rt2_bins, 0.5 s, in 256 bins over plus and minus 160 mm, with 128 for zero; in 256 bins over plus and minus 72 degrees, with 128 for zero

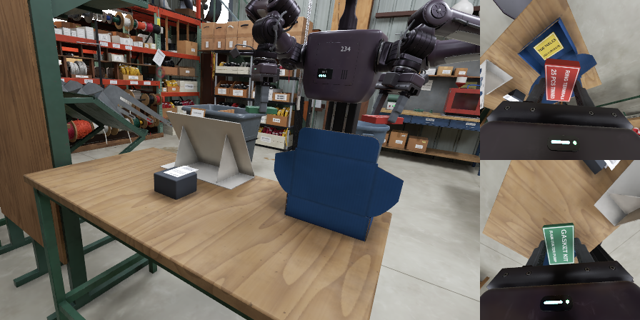R 577 -53 352, 0 -1 -100, -68 -73 0, 54. L 396 253 351, 26 -17 -95, 57 82 0, 54. Base. Camera 1258 374 427, -78 -56 -29, -60 80 6

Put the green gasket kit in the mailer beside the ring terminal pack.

0 128 128 128 128 128 128 153 128 128 128 128 128 128 152 97 193 133
